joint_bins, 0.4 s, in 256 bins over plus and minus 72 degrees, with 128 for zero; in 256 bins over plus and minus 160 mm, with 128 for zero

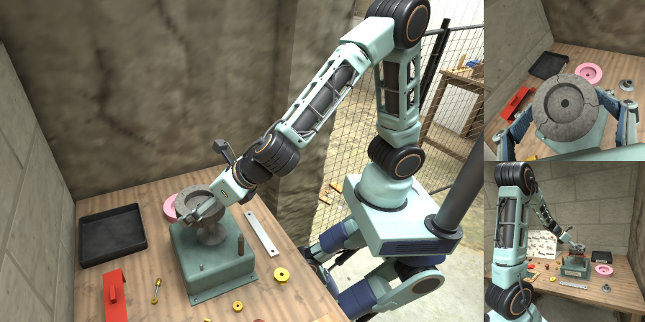R joints -11 15 20 116 -65 45 -75, 559 107 1017, 60 -32 -74, -48 -88 -1, 123. Torso joints 306. Base. Camera 475 648 1527, -3 -82 -58, -100 4 0

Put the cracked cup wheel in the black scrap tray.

134 148 122 107 122 119 117 207 128 128 128 128
